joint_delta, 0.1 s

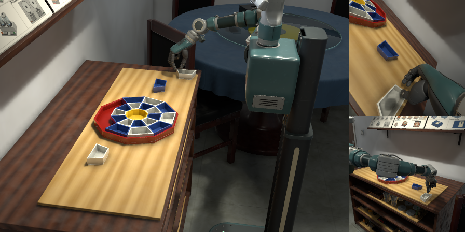R joints 69 100 -85 92 117 -42 -41, 422 -525 69, 1 0 -100, 95 32 1, 14, tips 15 32 124, 24 61 125, 7 61 125, -10 41 66, -22 39 60. Torso joints 656. Base. Camera 168 1489 944, 11 -86 -49, -99 -15 3

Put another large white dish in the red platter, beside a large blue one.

R496499493502503511496501t500500500i500500500m500500500r500500500l500500500 B500500500
